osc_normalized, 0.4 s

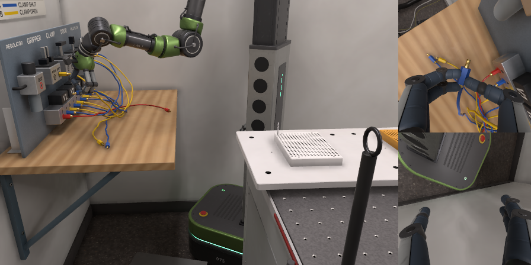R 5 -217 624, 37 16 -92, 78 48 40, 126, tips 0 -75 146, 12 74 147, -12 74 147. L 383 651 1029, 7 21 -98, 99 -10 5, 4, tips 0 8 126, 12 -13 132, -12 -12 128. Base. Camera -541 1504 1346, 43 -82 -37, -89 -46 -1

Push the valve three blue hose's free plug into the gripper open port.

[0.000, 0.000, 0.000, 0.000, 0.000, 0.000, -1.00, 0.000, 0.000, 0.000, 0.000, 0.000, 0.000, 0.000, 0.000, 0.000, 0.118, -0.107, 0.187, -0.064, -0.064, -0.443, 1.00, 0.000, 0.000, 0.000, 0.000, 0.000, 0.000, 0.000, 0.000, 0.000, 0.000, 0.000, 0.000]
